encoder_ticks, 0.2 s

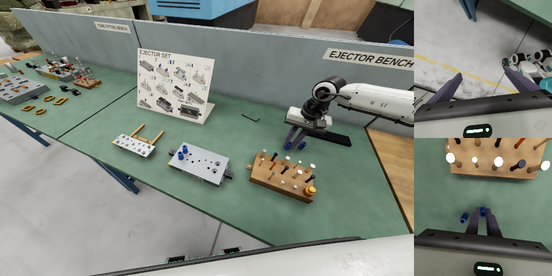R joints 90 65 -102 91 -91 78 -119, 472 -402 29, 0 -1 -100, 57 82 0, 18. L joints 52 124 -45 114 113 -92 -1, 229 531 225, 0 0 -100, 0 -100 0, 128. Torso joints 329. Base. Head -7 49. Camera 148 -9 495, 65 -8 -75, -12 -99 0
3072,2787,890,3087,1017,2937,699,18,2641,3462,1535,3349,3338,999,2034,128,329,0,0,2048,1970,2603

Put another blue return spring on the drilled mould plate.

3086,2791,898,3093,1021,2957,700,0,2642,3463,1534,3349,3338,1000,2033,128,329,0,0,2048,1971,2603
